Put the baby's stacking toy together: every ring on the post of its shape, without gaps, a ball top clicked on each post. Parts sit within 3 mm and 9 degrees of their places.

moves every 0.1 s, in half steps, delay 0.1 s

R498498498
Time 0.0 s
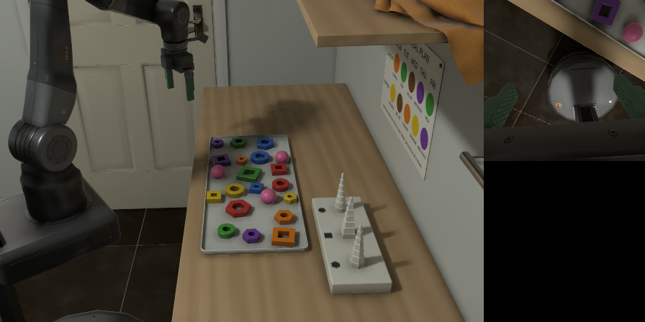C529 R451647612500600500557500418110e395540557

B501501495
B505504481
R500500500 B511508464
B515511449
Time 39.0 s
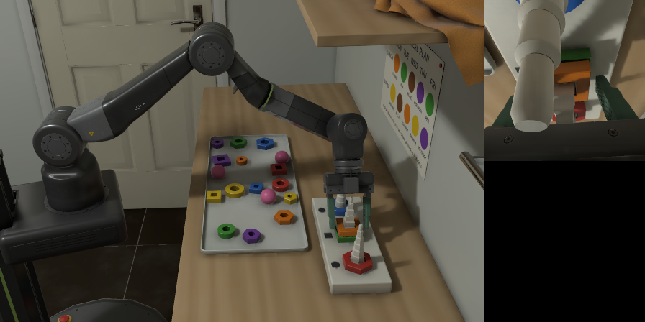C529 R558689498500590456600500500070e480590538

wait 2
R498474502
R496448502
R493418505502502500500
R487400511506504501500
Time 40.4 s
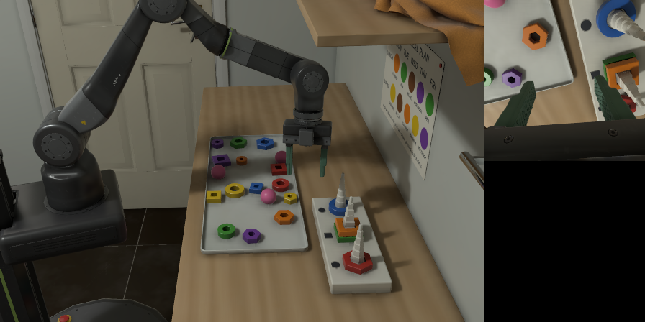C529 R532665521498599488598499479067e456560541

R417538573531522493500
R419542571531520491500
R420544569531520491500
R422544569529520489500
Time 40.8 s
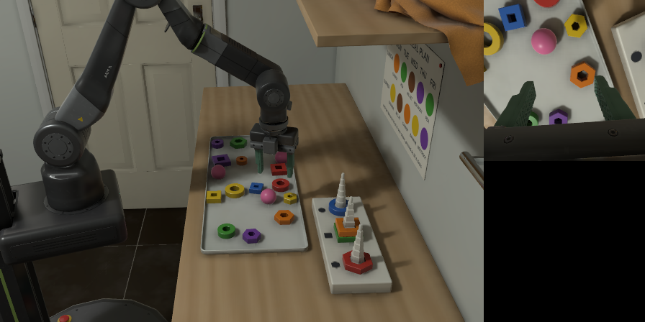C529 R515673536505599510594499465067e446552542

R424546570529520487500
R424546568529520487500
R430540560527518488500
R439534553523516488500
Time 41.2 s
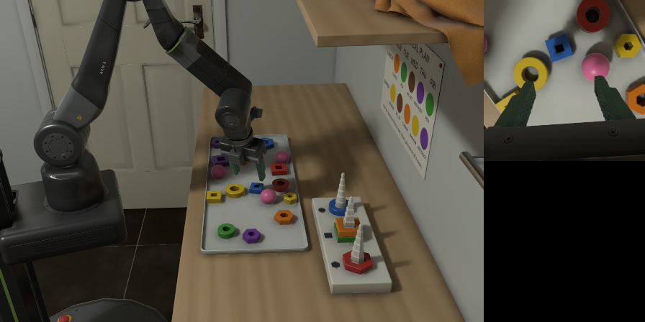C529 R499683551517594529587500451067e440549543

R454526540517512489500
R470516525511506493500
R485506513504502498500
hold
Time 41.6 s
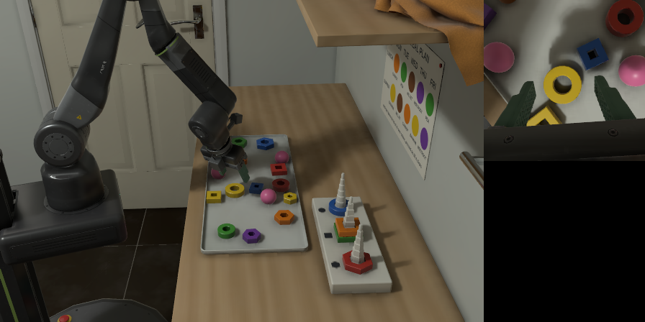C529 R490688559526589537583499444067e440549544

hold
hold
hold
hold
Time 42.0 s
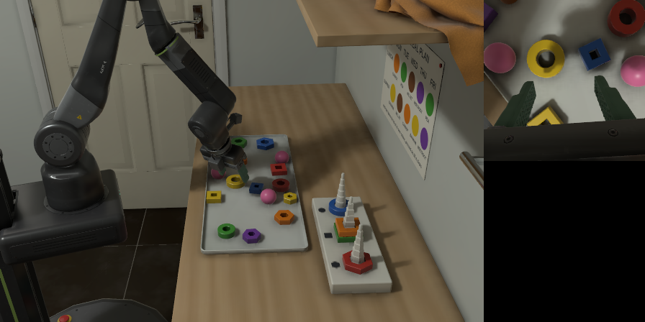C529 R490688559525589537583500444067e440549544

R498500500
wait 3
R499494512502492500497
R500490524500484500500
R501492536500474498500
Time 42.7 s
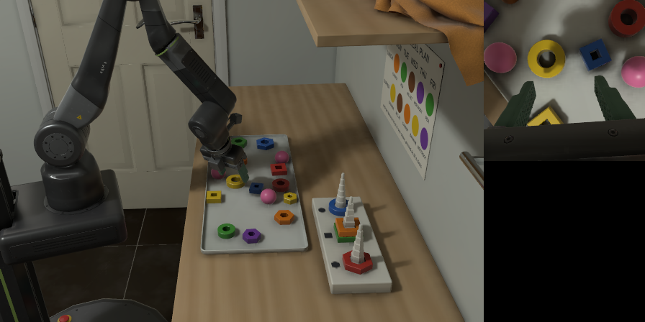C529 R490688560524589538584500446067e440549544

R500496542500466498500
R498502540500464500500
R499504534500468500500
R500504526500478500500
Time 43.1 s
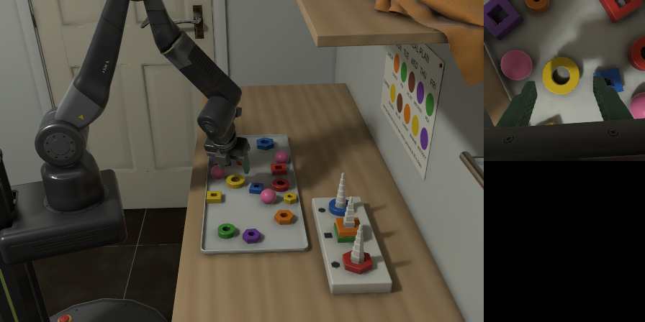C529 R490687568515589542594500466064e441550548

R501504516500486500500
R497502508
hold
hold
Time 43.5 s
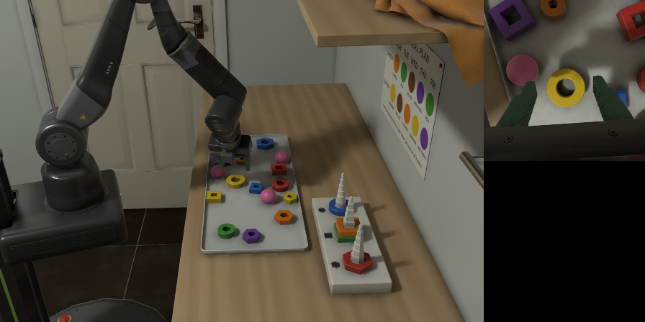C529 R491688572510589544598500478064e443552550

hold
R498524500
R498548500
R500550500
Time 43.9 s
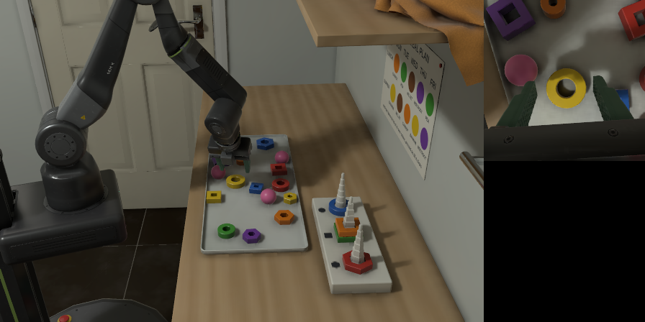C529 R490690572510589544598500478064e445553550

R500538500
R498526500
R496516500
R498506500
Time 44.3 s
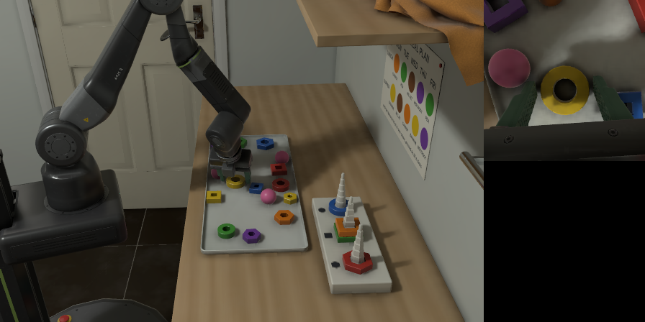C529 R491700572510589544598500478064e453558551

hold
hold
R498498500500498500477
hold
hold
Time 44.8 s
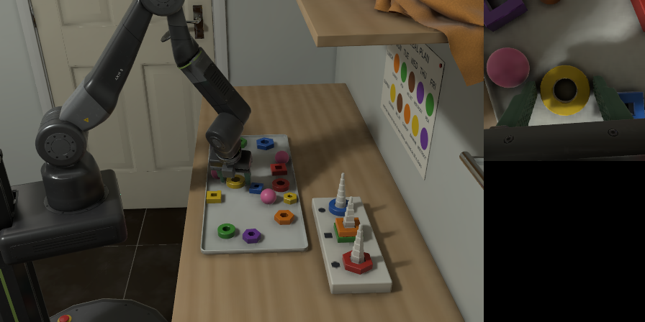C529 R491700572510589544598500478064e453559551

hold
hold
hold
R502478496
R513454489
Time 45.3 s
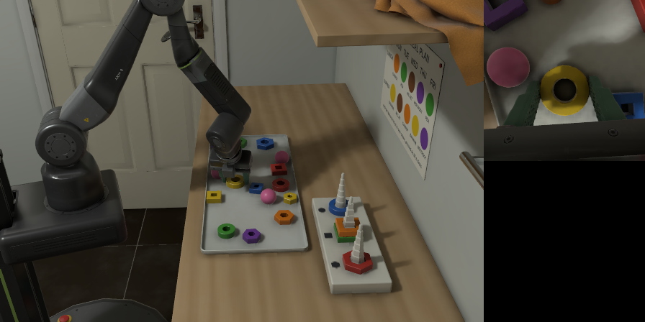C529 R491700572510589544598500479054e453559551

R539440473500502500500
R564438457
R579440447500504500500
R581442443500506500500
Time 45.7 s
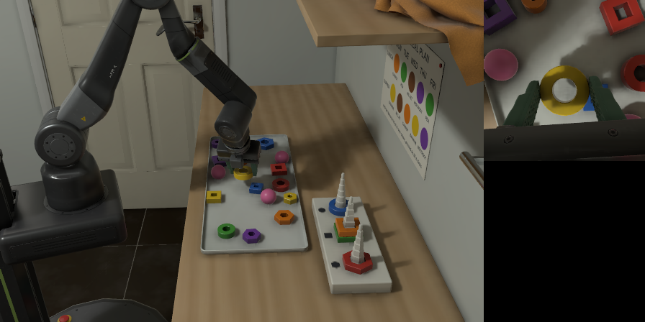C529 R499689567510589544598500478054e448554547

R581446443
R583450443500504498500
R583452443500506498500
R585452443500506500500
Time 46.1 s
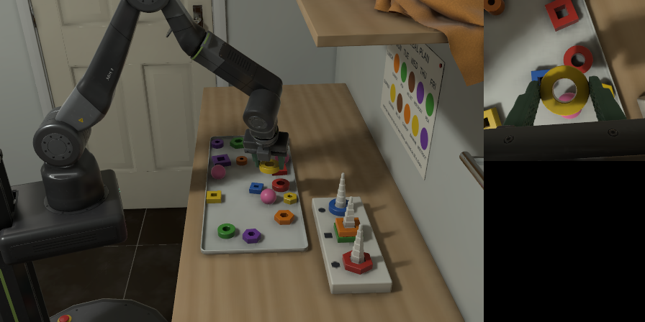C529 R514679556511589544597500475054e449555540

R585454441500504500500
R585458441500504498500
R587462441500506498500
R587464441
